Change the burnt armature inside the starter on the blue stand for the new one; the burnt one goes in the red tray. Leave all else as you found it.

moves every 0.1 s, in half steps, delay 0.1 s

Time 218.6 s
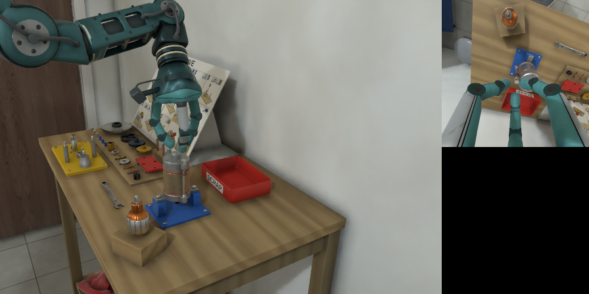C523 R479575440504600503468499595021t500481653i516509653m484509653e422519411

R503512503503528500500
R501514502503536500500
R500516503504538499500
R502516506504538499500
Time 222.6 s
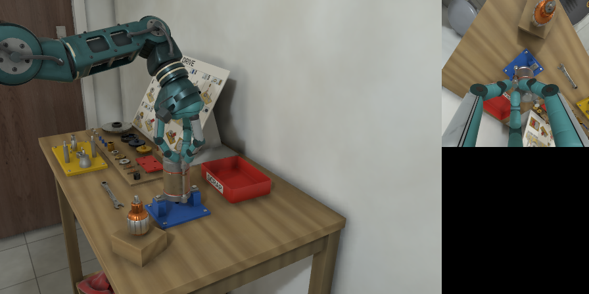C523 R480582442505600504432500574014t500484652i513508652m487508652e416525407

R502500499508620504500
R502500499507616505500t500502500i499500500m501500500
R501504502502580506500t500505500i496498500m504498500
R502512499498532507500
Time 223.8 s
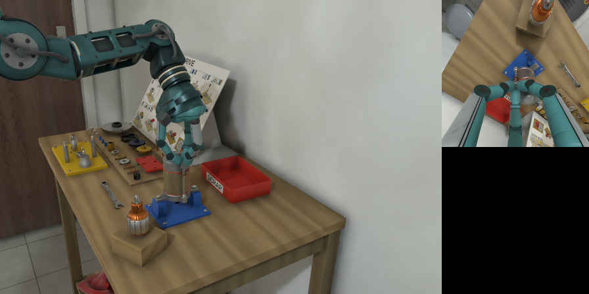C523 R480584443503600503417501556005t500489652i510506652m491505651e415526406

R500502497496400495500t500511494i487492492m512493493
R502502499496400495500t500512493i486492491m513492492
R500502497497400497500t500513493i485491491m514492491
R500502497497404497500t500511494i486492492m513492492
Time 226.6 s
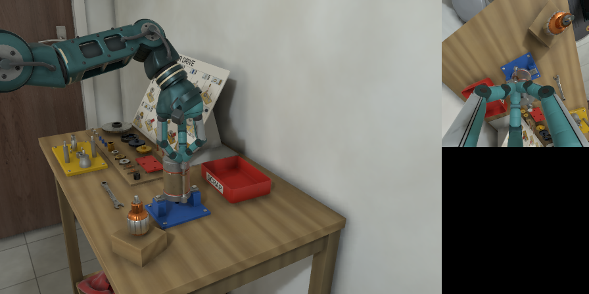C523 R479583443503600503407502536000t500493649i507504650m494503649e414528404

R503508497496398495500t500516490i476486481m522487483
R503508497496400495500t500517489i475486480m522487482
R504504499496424495500t500514491i479488483m519489485
R504496499t500504497i490494493m508495494
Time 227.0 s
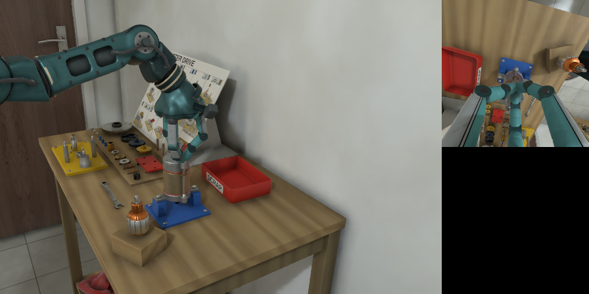C523 R479583442504600502407504462000t500493649i506504650m494503649e409533395

R504492499502518499500t500494502i503502501m496502502
R504494499504566502500t500491503i507504503m492505504
R503496500504598502500
R500498503504612502500
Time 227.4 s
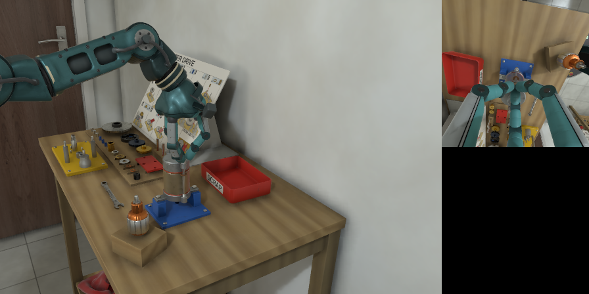C523 R480582442503600503401504489008t500487651i510506651m490506651e409532396

R500498503504620502500
R500500503507620502500
R501500502508620501500
R500500500508620501500
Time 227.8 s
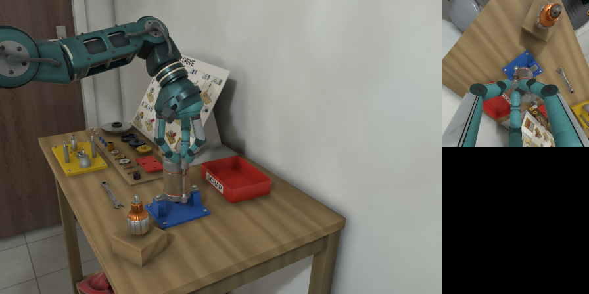C523 R480582443505600504426501568014t500484652i513508653m487508653e415526406

R502498499508618504500
R502498499507618505500
R502498499504598505500
R500498500503554503500
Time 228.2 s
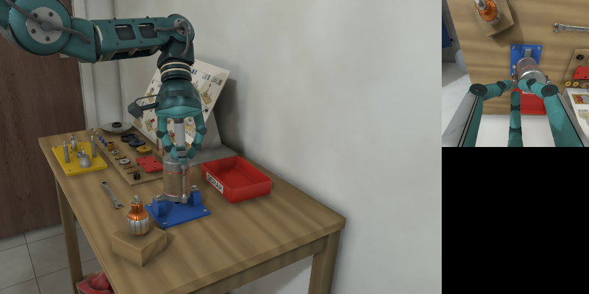C523 R480582442507600504509495599015t500484652i513508653m487508653e429512415

R500500500
R499500498
hold
hold
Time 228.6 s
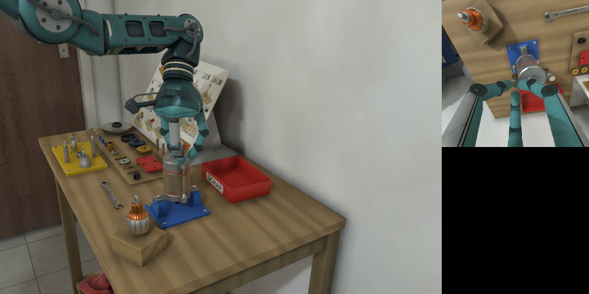C523 R480582442506600505516494598015t500484652i513508653m487508653e430511415

R503510500497500503500t500505500i496498500m505497500
R503516500495492504500
R503512503497460503500t500505500
R500506503497424500500t500502499i496497498m504498498
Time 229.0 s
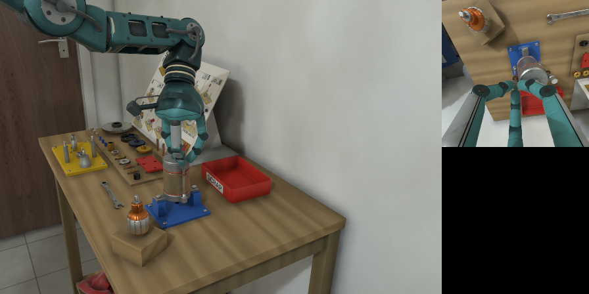C523 R480584442504600503511496599008t500488652i511506653m490506653e431508417

R499504498496404495500t500506497i491495495m507496495
R499504498496398495500t500510494i488493492m511493492
R500502500495398497500
R502502499495400497500i488493493m511493493
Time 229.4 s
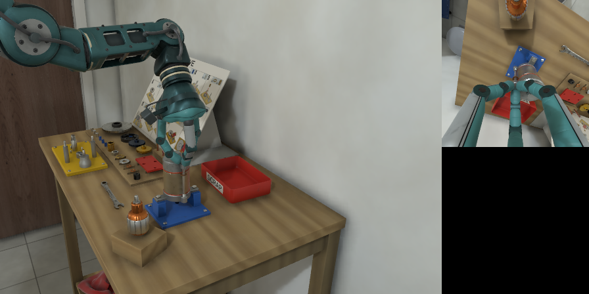C523 R480584443503600503447499585005t500488652i509505652m491505652e422519412

R500500497496400495500
R500500497498400494500
R502500499496400495500
R502500499496400495500
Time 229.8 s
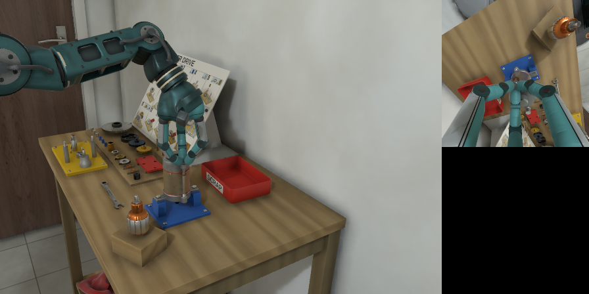C523 R480584443503600503404503528005t500489652i509505652m491505651e413528403

R502502499497400497500
R502500499497408497500t500507496i491494495m508495495
R502492499499440496500t500502499i497498499m503498499
R502486499500484497500t500499500i501500500m499500500
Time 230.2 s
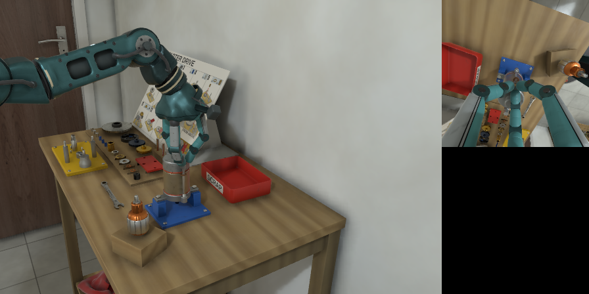C523 R480584442504600502408504462006t500488652i510506652m491505652e409533395

R502488499501540502500t500498500i501501500
R500496500504584505500t500496501i502501500m498501500
R500500503505608503500i503502500m496502500
R500500503505616503500m496502501
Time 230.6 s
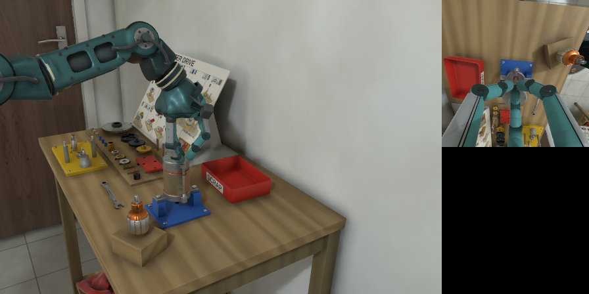C523 R480582442503600503400504497009t500486652i511506652m490506652e409532397

R500498503505620503500t500499501i502501501
R501498502505620503500i502501501
R501500502507620502500t500499500
R500500500507620502500
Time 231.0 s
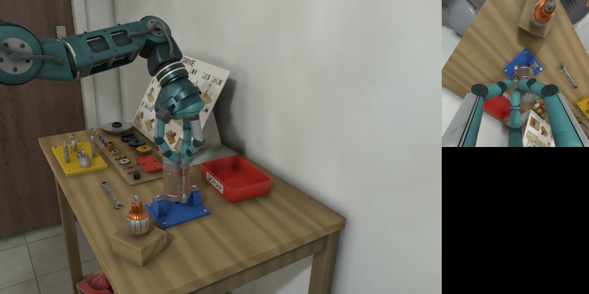C523 R480582443505600505441499581014t500485653i513508653m487508652e418523409

R500500500507620502500
R502498499507616505500t500501500i498499500m501499500
R502504499502580506500t500504500i495497500m504498500
R502512499498532507500
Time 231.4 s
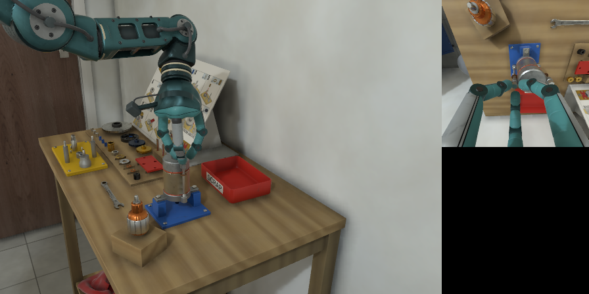C523 R480583442506600504513495599012t500486652i512507653m488507653e430511415

R501514502497474503500t500501500i498499499m502499499
R501506502497430500500t500504498i494497496m505497497
R499504498495406497500t500508496i490494494m509495494
R500502497495398497500t500512494i487492492m513493492
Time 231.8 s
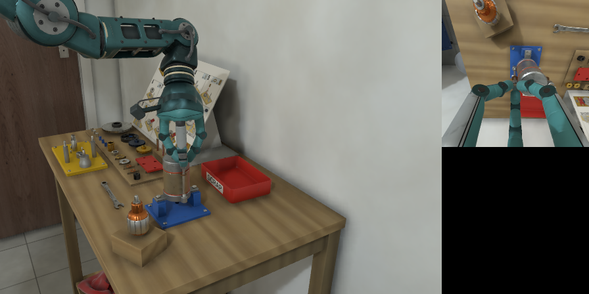C523 R480584443504600504485497599007t500487652i510506652m490506652e428512416

R502502499496398495500i488493493m512493493
R502502499496400495500t500510495
R502500499496400495500
R502500499496400495500
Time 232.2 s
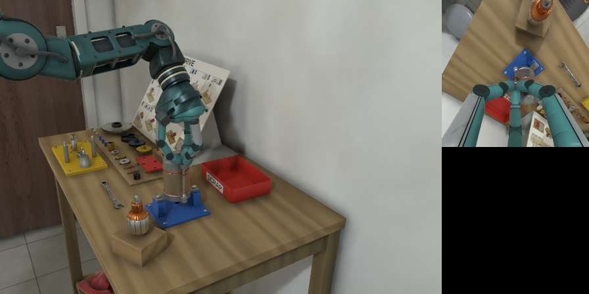C523 R480584443503600503423501563005t500488652i509505652m491505651e417524408

R502502499496400495500
R502500499496400495500
R502500499497400497500
R502500499497402497500t500508496i490494495m509494495
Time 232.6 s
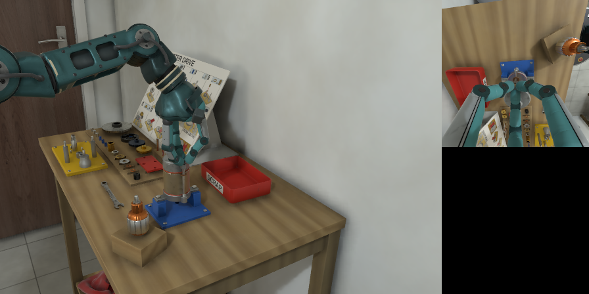C523 R480584442503600502401504487005t500488652i509505652m491505651e409532397

R503494500499432496500t500504498i496497498m504498498
R503486500500474497500t500499500i501500500m500500499
R503486500501530502500m499500500
R500494500504576505500t500497501i502501500m498501500
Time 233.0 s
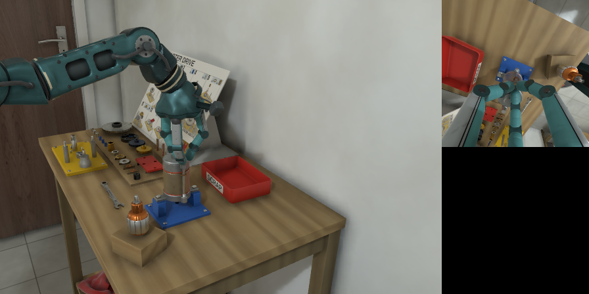C523 R480582442505600503408505461005t500489651i509505652m491505651e409533394

R497500503504604505500t500497501i503502501m497502501
R498500501504616502500i503502501m497502501
R501500502504620502500t500498500m497502501
R501500502507620502500i502501500
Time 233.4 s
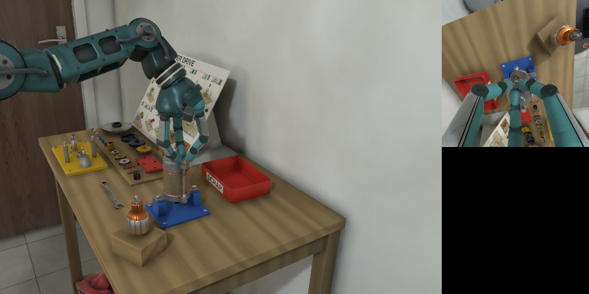C523 R480582442504600503406503535011t500486652i512507652m488507652e411530401

R501498502507618502500t500499500
R500498500507620502500
R500500500508620504500
R502500499508618504500
